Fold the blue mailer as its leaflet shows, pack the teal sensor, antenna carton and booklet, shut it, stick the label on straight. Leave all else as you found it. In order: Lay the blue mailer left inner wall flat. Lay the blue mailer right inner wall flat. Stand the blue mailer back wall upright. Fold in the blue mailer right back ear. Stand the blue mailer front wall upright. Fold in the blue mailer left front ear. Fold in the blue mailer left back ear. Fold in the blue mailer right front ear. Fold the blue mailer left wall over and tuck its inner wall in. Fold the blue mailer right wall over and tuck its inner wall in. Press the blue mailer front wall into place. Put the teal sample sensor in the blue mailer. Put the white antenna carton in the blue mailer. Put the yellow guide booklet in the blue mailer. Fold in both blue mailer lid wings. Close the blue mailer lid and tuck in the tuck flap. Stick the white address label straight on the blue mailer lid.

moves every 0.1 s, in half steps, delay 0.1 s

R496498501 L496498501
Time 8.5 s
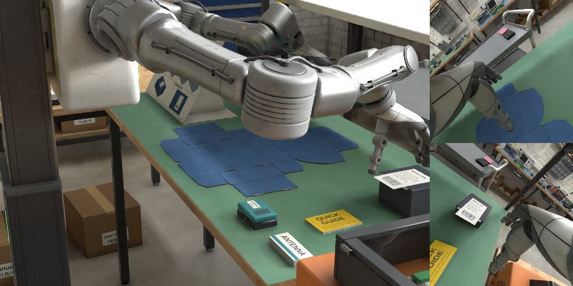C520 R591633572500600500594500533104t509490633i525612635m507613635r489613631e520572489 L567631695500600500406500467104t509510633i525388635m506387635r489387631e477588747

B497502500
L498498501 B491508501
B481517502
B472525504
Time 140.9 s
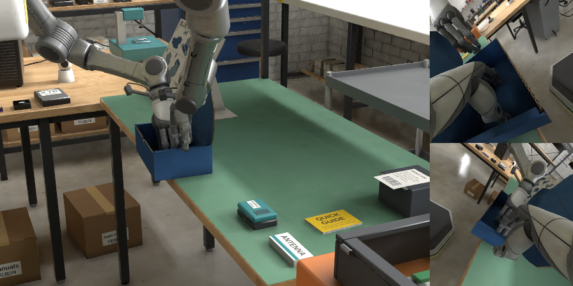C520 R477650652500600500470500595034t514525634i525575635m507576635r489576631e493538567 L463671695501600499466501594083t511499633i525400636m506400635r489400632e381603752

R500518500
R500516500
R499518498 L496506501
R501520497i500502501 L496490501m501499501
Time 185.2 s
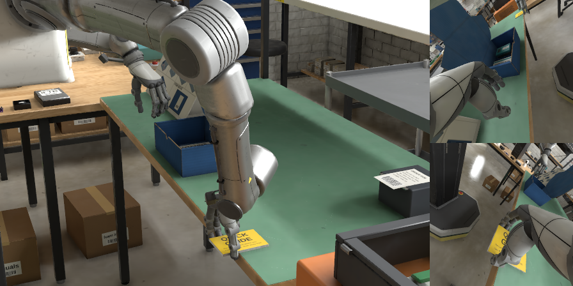C520 R501674565500600500462500592071t511506634i525593635m507593635r489543571e494553498 L448655738500600500422500563049t513482634i525417635m507417635r489416631e348588755

Rt500514500i500493500m500493500r500500497
Rt500515499i500491500m500491499r500500497
Rt500515499r500500497
Rt500515500r500500497
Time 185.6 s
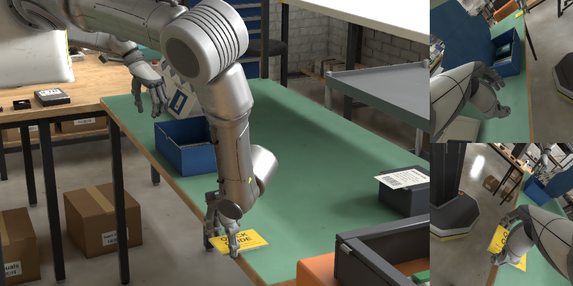C520 R501674565500600500462500592069t511507634i526592636m507593635r489543566e494553498 L448655738500600500422500563049t513482634i525417635m507417635r489416631e348588755

R497496499t500515500i499492500r500501497
R497488499t500515499r500501497
R498476501t501516499r500501497
R499470503t501516499i499493500m499493499r500501497
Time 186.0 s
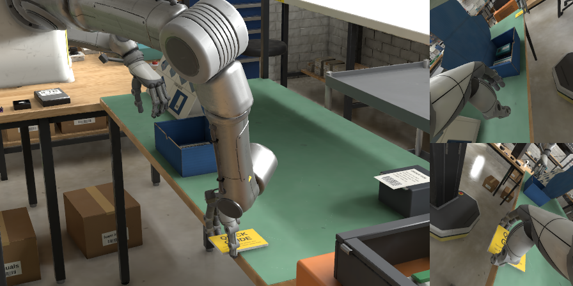C520 R501671565500600500462500592069t511507634i526592636m507592635r489545563e494551498 L448655738500600500422500563049t513482634i525417635m507417635r489416631e348588755

R498468505t501516499
R492466520t500516499r500501499
R489462538t500515499r500502499
R483458562t500515499
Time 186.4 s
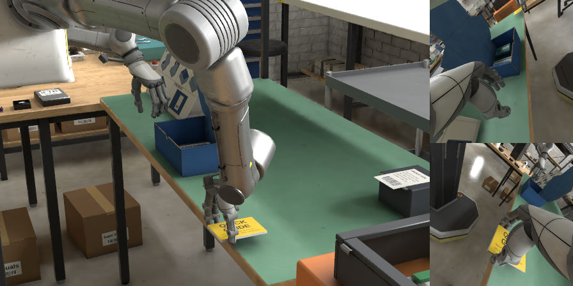C520 R500664569500600500462500593069t511507634i525592636m507593635r489546561e495546499 L448655738500600500422500563049t513482634i525417635m507417635r489416631e348588755

R477456581t500515499
R471456599t500515500
R469456610t500515500
R466456621t500515500
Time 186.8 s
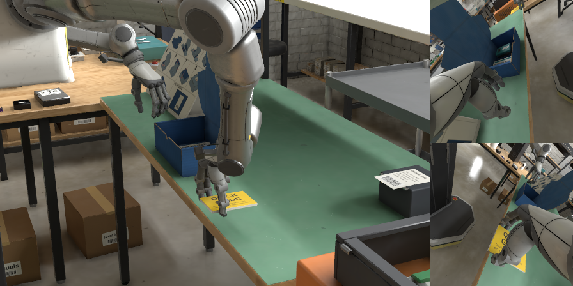C520 R496657585500600500462500593069t511507634i525592636m507593635r489547560e501543505 L448655738500600500422500563049t513482634i525417635m507417635r489416631e348588756

R466458626502502499500t500516499
R466464630t500516499
R466468630t500516499
R467474628t500515499
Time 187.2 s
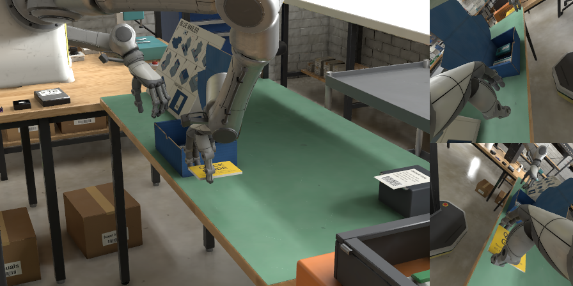C520 R488649615500600500463500593069t511507634i525592636m507593635r489547560e516538533 L448655739500600500422500563049t513482634i525417635m507417635r489416631e348588756

R468482621t500515499
R474490612t500515499
R480494606t499515499
R485496604t499515499
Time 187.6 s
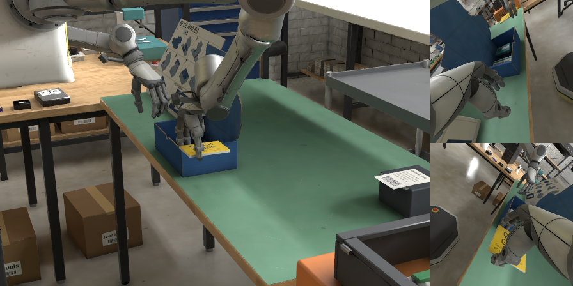C520 R483646637500600499463500593069t511507634i525592636m507593635r489547560e521538553 L448655739500600500422500563049t513482634i525417635m507417635r489416631e348588756

R490498604t499515499
R493498607t499515499
R495500607t499515499
R498498608t499515499
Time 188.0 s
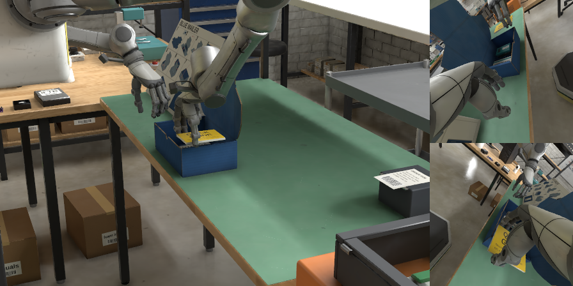C520 R481646661500600499463500593069t511507634i525592636m507593635r489547560e521539581 L448655739500600500422500563049t513482634i525417635m507417635r489416631e348588756

R501498604t499515500i500493500
R500498581t499515500
R501500553t499515499
R500498523t499516499
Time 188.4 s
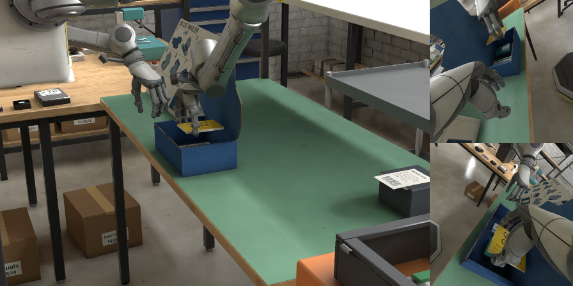C520 R480647678500600499463501593069t511507634i526592636m507593635r489547560e518539594 L448655739500600500422500563049t513482634i525417635m507417635r489416631e348588756

Rt499516499
Rt499515499
Rt499515499
Rt499515499
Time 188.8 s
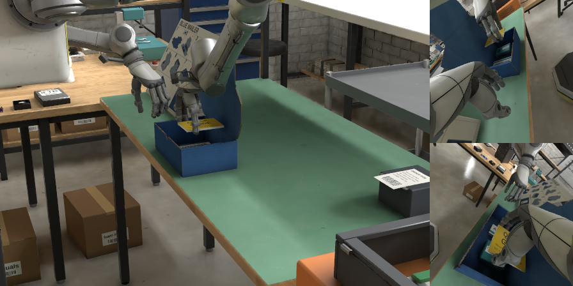C520 R481647680500600500463500593069t511507634i526592636m507593635r489547560e518540596 L448655739500600500422500563049t513482634i525417635m507417635r489416631e347588756

Rt499515499
R499504498t499525498i499488499m500488498r500499501
R499516496500502500500t501537494i499482498m500482496
R499534496t501538494
R499554496t501539493i499481498m499481496
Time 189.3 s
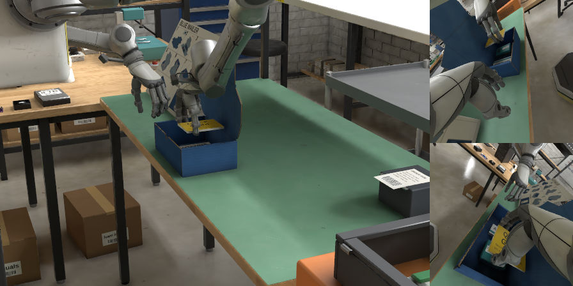C520 R481649680500600500464500593068t512508634i526592635m507592635r489546561e518543596 L448655739500600500422500563049t513482634i525417635m507417635r489416631e347588756

R501562497t501539493r500500499
R499558498t501539493i498481498
R499542498t501539493
R499526496t501539493
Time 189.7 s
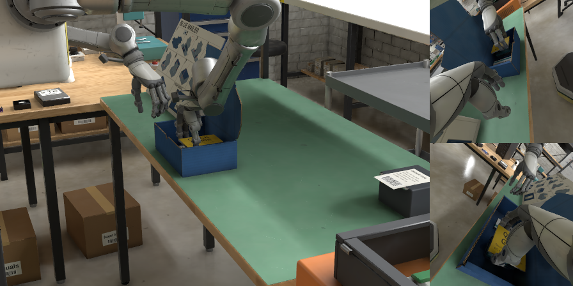C520 R481660680500600500464500593068t512508634i526591635m507592635r489546560e517553596 L448655739500600500422500563049t513482634i525417635m507417635r489416631e347588756

R499514496t501539493
R497506497t501539493
R499502498t500520499i499490500m500490499
R499500498t500500499i500499500m500499500
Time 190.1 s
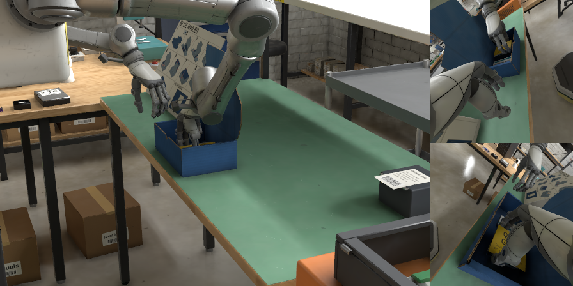C520 R481664680500600500464500593068t512508634i526592635m507592635r489546560e517557596 L448655739500600500422500563049t513482634i525417635m507417635r489416631e347588756

Rt500499500i500501500m500501500
hold
Rt500501501i500501500m500501500
Rt500501500i500501500m500501500
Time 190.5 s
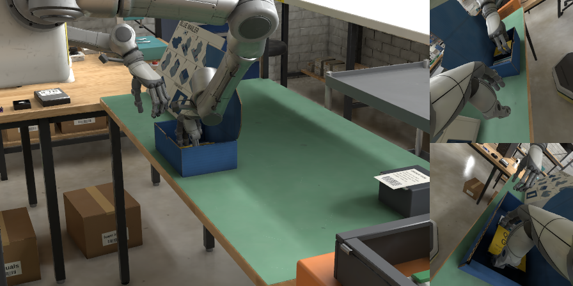C520 R481665680500600500464500593072t511505633i526593635m507593635r489546560e517557596 L448655739500600500422500563049t513482634i525417635m507417635r489416631e348588755

Rt499496500i500505500m500505500r500500501
Rt499493500i500508500m500508500r500498505
Rt499494500r500499506
Rt500499500i500503500m500503500r500499506
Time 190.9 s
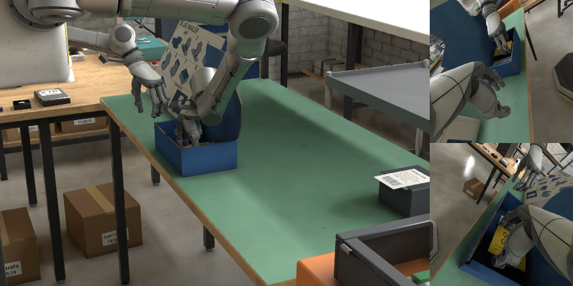C520 R481665680500600500464500593083t510500634i526600636m507600635r489545563e517557596 L448655739500600500422500563049t513482634i525417635m507417635r489416631e348588755

Rr500499506
Rt500502500r500499505
hold
Rt500501500r500500502
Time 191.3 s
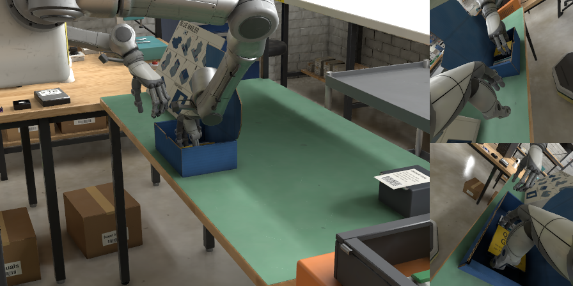C520 R481665680500600500464500593084t510501634i526601636m507601635r489544570e517557596 L448655739500600500422500563049t513482634i525417635m507417635r489416631e348588755

hold
R499482498
R499452498
R499420498
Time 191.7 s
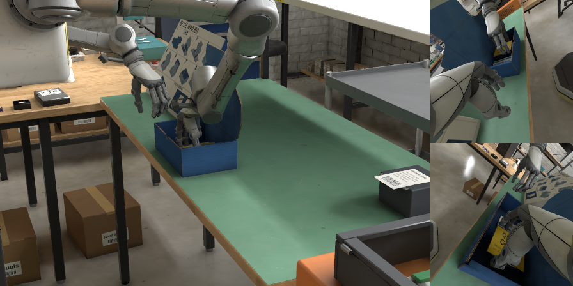C520 R481662680500600500464500593084t511501634i526601636m507601635r489544571e517556596 L448655739500600500422500563049t513482634i525417635m507417635r489416631e348588755

R499398498
R499400498
R499418496
R499448496
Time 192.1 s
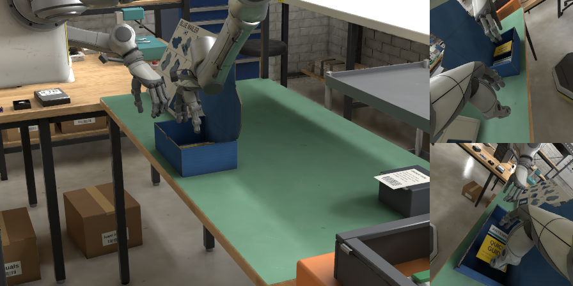C520 R481643680500600500464500593084t511501634i526601636m507601635r489544571e518539596 L448655739500600500422500563049t513482634i525417635m507417635r489416631e347588755

R499476498
hold
hold
hold
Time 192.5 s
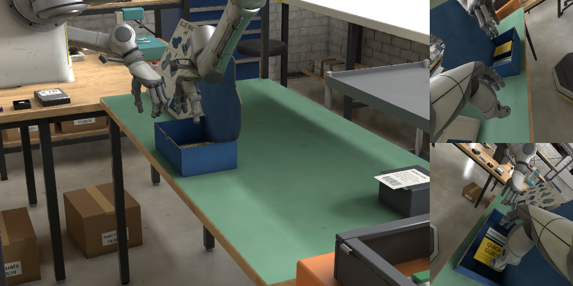C520 R481639680500600500464500593084t511501634i526601636m507601635r489544571e518532596 L448655739500600500422500563049t513482634i525417635m507417635r489416631e348588756

R499494496 L499494496
R499484496e498484507 L499484496e503490501
R499470498e498468507 L499468498e503474501
R499456498e498456505 L497454499e503460501
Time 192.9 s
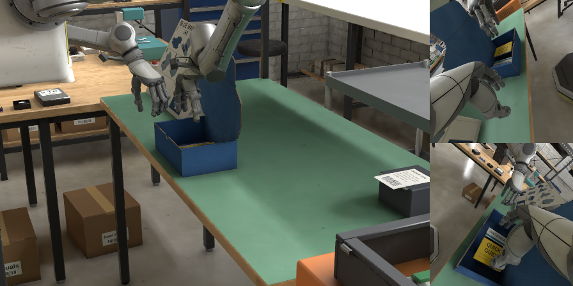C520 R481636680500600500464500593084t511501634i526601636m507601635r489544571e517528596 L448652739500600500422500563049t513482634i525417635m507417635r489416631e347585756

R499444496e499448503 L497444499e503452503
R499444496e498448501 L499444496e503452503
R499452498e499456503 L500452496e504458500
R499456498e500458504 L499456496e504460500
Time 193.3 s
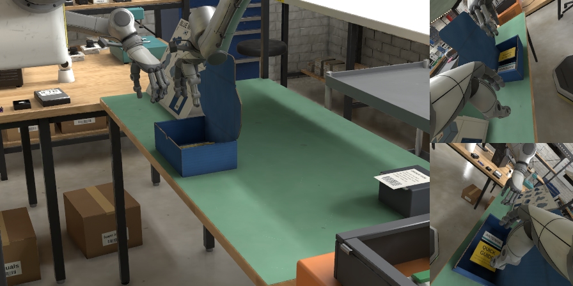C520 R481626680500600500464500593084t511501634i526601636m507601635r489544571e517520596 L448642739500600500422500563049t513482634i525417635m507417635r489416631e347577756

R499456498e499458503 L499456498e504460500
R497458497e499460503 L499456498e504462499
R497454497e499458503 L499454498e504460499
R499452496e499456503 L499452496e504458499
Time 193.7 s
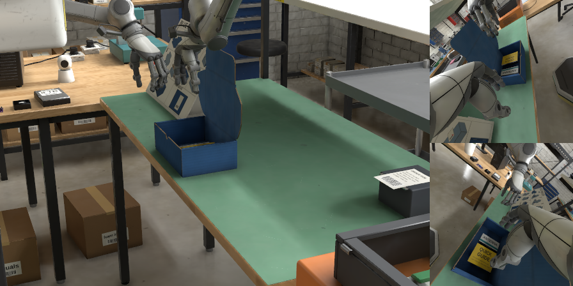C520 R481616680500600500464500593084t511501634i526601636m507601635r489544571e517509596 L448632739500600500422500563049t513482634i525417635m507417635r489416631e347566756

R499456496e501460502 L499456496e504458499
R499466498e501470504 L499466496e505464496
R499480498 L499480498
hold
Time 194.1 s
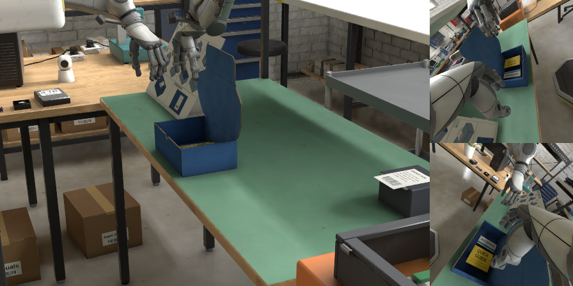C520 R481609680500600500464500593084t511501634i526601636m507601635r489544571e517502596 L448625739500600500422500563049t513482634i525417635m507417635r489416631e348559756

hold
hold
hold
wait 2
Rt499497500i499504500m500502500r500499506
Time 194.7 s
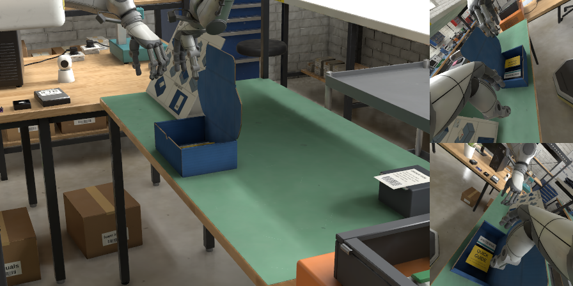C520 R481609680500600500464500593084t511501634i526601636m507601635r489544571e517502596 L448625739500600500422500563049t513482634i525417635m507417635r489416631e348559756

Rt499493500i499506500m500506500r499503530
Rt498490499i499506500m500509500r497533555
Rt499492499i499507499m500509500r496564552
Rr499559529
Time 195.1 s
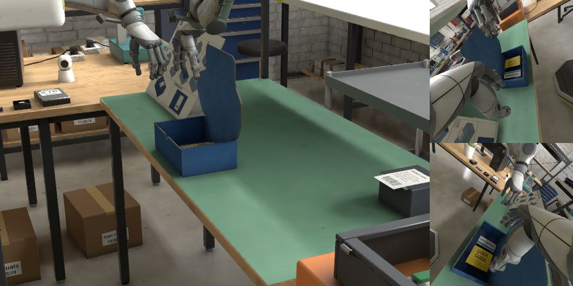C520 R481609680500600500464500593099t509493633i525608636m507608635r487557617e517502596 L448625739500600500422500563049t513482634i525417635m507417635r489416631e348559756

Rr502535505
Ri500502500r503515498
Rt500502501i500500501m499498500r502507499
R502498478501494497500i500498501 L498488490501510497500t500501500i499498500m500498500r500499500
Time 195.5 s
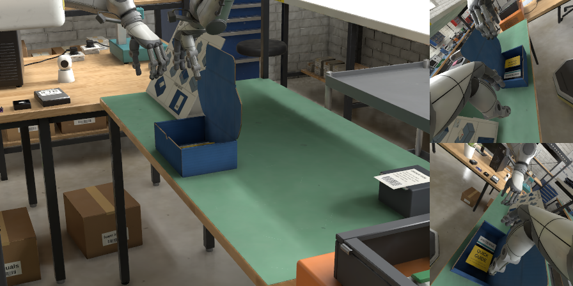C520 R481609680500600500464500593104t509490633i525613635m507612635r489610631e517502596 L448625739500600500422500563049t513482634i525417635m507417635r489416631e348559756

R509498445504486494500t500503501m499500500r500499500 L498472477502526493500t500499500i499500500m500500499r500500501
R515500426506480493500t501504500i500495500m500497500r500497500 L501460470505538490500t500502500i500498500m500498500r500498500
R519500427508478493500t500504501i500498501m500499500r500495500 L505460468505542490500t500501500i501500500m499500500r500499500
R517500436508476493500t500513502i500494501m500495500r500496500 L510466471505542490500t500503500i500497500m500497500r500497500
